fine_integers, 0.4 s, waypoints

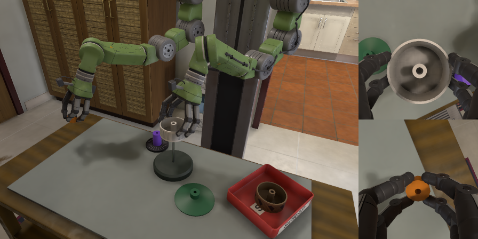R 605 -434 983, 43 -20 -88, -36 -93 4, 9, tips 19 -13 145, 18 12 146, -18 13 145, -18 -14 145. L 563 -37 1037, 42 -21 -88, -45 -89 1, 74, tips 19 47 147, 18 -43 147, -18 -45 146, -18 47 146. Base. Camera 1142 232 1467, -77 -34 -54, -41 91 2
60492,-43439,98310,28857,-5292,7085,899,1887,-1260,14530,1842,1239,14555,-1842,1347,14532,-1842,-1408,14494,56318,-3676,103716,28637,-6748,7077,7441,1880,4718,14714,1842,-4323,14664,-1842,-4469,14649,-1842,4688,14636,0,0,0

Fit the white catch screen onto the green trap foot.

60507,-43428,98310,28856,-5291,7085,0,1791,-424,14218,1842,-25,13983,-1842,-8,13966,-1842,-78,13965,56341,-3729,98596,28584,-6748,7170,5975,1866,3924,14703,1842,-2710,14480,-1842,-2764,14541,-1842,2669,14442,14,-5,-1
